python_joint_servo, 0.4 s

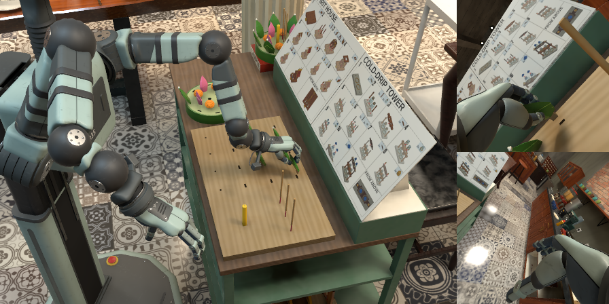R joints 155 -19 -61 119 -61 -15 -7, 444 -331 438, 0 0 -100, 100 0 0, 81, tips 13 -10 103, 18 89 104, 3 90 105, -11 90 102. L joints 100 12 19 91 41 50 23, 595 285 97, 37 18 -91, -82 -40 -41, 8, tips 13 -30 104, 20 -51 105, 6 -51 106, -8 -34 53. Torso joints 792. Base. Camera 695 -876 1214, -19 71 -68, 97 24 -2
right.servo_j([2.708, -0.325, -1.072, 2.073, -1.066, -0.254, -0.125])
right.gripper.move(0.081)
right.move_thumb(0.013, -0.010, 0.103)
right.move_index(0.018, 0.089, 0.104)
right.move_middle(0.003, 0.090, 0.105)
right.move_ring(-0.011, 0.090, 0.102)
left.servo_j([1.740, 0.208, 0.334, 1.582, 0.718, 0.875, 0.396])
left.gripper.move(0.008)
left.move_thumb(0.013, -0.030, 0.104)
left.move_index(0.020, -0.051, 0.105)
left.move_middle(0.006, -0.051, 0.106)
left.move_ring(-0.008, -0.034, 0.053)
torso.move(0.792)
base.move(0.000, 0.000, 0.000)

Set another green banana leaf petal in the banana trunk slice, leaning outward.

right.servo_j([2.708, -0.325, -1.072, 2.073, -1.066, -0.254, -0.124])
left.servo_j([1.863, 0.299, 0.485, 1.715, 1.160, 0.764, 0.697])
left.gripper.move(0.000)
left.move_thumb(0.013, -0.034, 0.103)
left.move_index(0.020, -0.049, 0.104)
left.move_middle(0.005, -0.048, 0.105)
